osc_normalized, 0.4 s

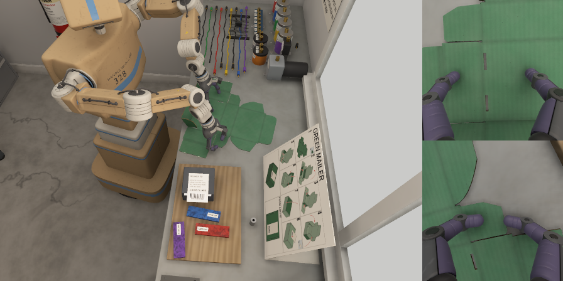R 582 -141 4, 37 3 -93, -28 -95 -14, 27, tips 0 -21 130, 0 23 131. L 491 79 18, 40 1 -92, 1 -100 0, 101, tips 0 58 145, 0 -59 146. Base. Camera 738 -817 1101, -15 52 -84, 95 30 2

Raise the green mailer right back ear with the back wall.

[0.003, 0.024, 0.139, 0.000, 0.000, 0.000, 0.78, 0.000, 0.000, 0.000, 0.000, -0.019, -0.006, 0.001, -0.002, -0.001, 0.000, 0.000, 0.000, -0.55, 0.000, 0.000, 0.000, 0.000, 0.000, 0.000, 0.000, 0.000, 0.000]
